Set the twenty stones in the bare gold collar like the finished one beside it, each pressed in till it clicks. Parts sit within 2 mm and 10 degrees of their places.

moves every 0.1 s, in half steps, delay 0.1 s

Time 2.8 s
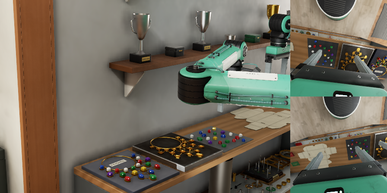C515 R628598685499600500428499431110e709555728 L576620646500600500428500430102e533577564

R532476469 L499530526502500499460
R539470459 L499540536500500500460
R544468455 L498552544
R543468458 L497562550
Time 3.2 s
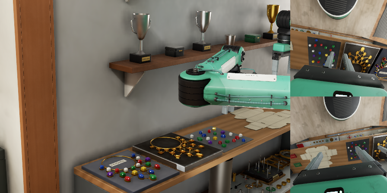C515 R634593678499600500428499431110e712552728 L576627652500600500428500431023e534580569

R534474465 L497568550
R524482475e506484495 L496568545
R512490486 L496568538
L498566531e514528525
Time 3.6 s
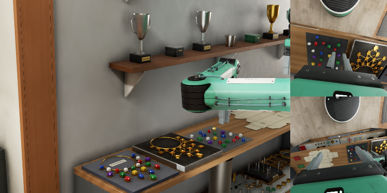C515 R642588671499600500428500431110e714548727 L575642663500600500428500431022e537588577

L500552520
L500536510
R502498496 L501520502
L502506499
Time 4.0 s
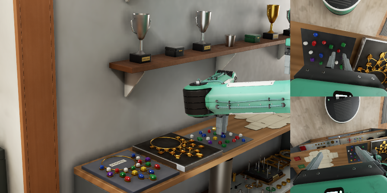C515 R642588671500600500428500431110e714548726 L574654668500600500428500431022e539593581

L502500499
hold
hold
hold
hold
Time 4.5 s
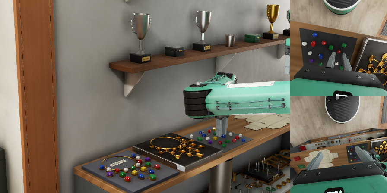C515 R642588670500600500428500431110e714548726 L575655668500600500428500431022e540594581

hold
R502498496
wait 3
R500498497 L499516498
L499534498
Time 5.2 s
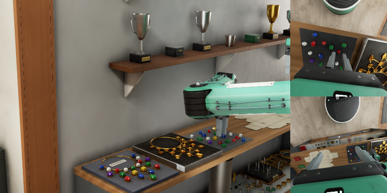C515 R642588670500600500428500431110e714547726 L574655668500600500428500431022e540594581

R500498497 L500534500
L502526499
L502516499
L500506497
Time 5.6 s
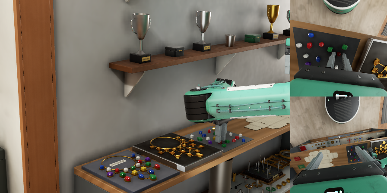C515 R642588670500600500428500431110e714547726 L574662668500600500428500431022e540597581

hold
L502500499
L502500499500500500478
hold
